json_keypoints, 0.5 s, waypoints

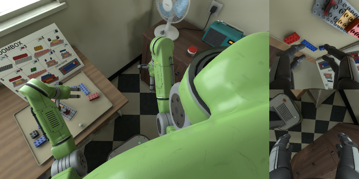R 359 -331 917, 3 1 -100, 89 -45 2, 126, tips 18 -74 147, 18 74 147, -18 74 147, -18 -74 147. L 540 98 899, 35 -23 -91, 56 83 0, 51, tips 19 33 146, 18 -34 147, -18 -33 147, -18 33 147. Base. Camera 86 -35 1538, 39 -25 -89, -54 -84 0
{"right": {"points": [355.4, -332.4, 1037.0, 294.1, -298.2, 915.3, 424.8, -363.4, 918.9], "thumb": [18.4, -73.8, 146.7], "index": [18.4, 73.6, 146.7], "middle": [-18.4, 73.6, 146.7], "ring": [-18.4, -73.6, 146.7]}, "left": {"points": [498.0, 126.1, 1008.0, 559.6, 127.4, 899.1, 519.6, 69.0, 898.8], "thumb": [18.5, 33.3, 146.4], "index": [18.4, -33.5, 146.7], "middle": [-18.4, -32.7, 146.6], "ring": [-18.4, 32.7, 146.5]}, "base": [0.0, 0.0, 0.000]}

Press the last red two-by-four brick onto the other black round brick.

{"right": {"points": [355.5, -332.1, 1036.8, 294.4, -298.0, 915.1, 425.0, -363.3, 918.8]}, "left": {"points": [497.1, 77.4, 993.6, 547.3, 42.9, 884.4, 481.2, 18.6, 884.4], "thumb": [18.5, 33.1, 146.4], "index": [18.4, -34.0, 146.5], "middle": [-18.4, -32.4, 147.0], "ring": [-18.4, 32.7, 147.0]}, "base": [0.0, 0.1, 0.000]}
